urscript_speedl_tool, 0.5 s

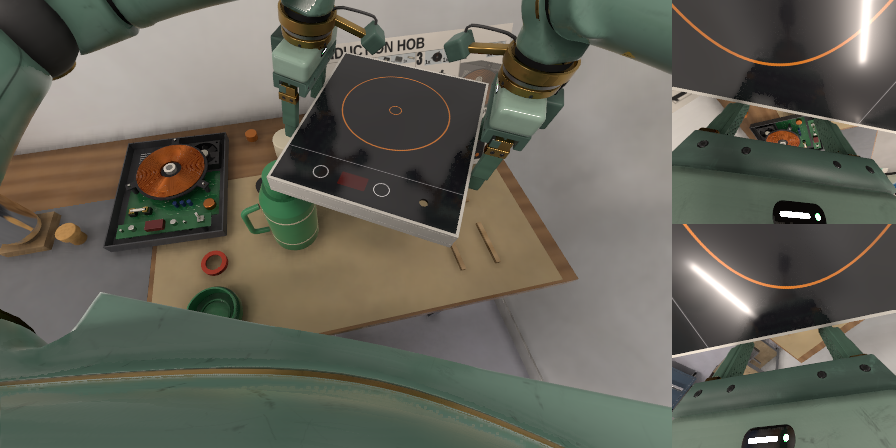R 212 323 288, 1 100 0, 36 0 93, 90. L -51 324 387, -12 99 3, -36 -1 -93, 90. Base. Camera 587, 0 88 47, 100 0 0

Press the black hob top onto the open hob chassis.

speedl(in_tool([0.000, 0.000, 0.000, 0.00, 0.00, 0.00]), a=5) # right
rq_move(46) # right
speedl(in_tool([0.000, 0.000, 0.000, 0.00, 0.00, 0.00]), a=5) # left
rq_move(46) # left
set_base([-0.015, 0.040, 0.067])
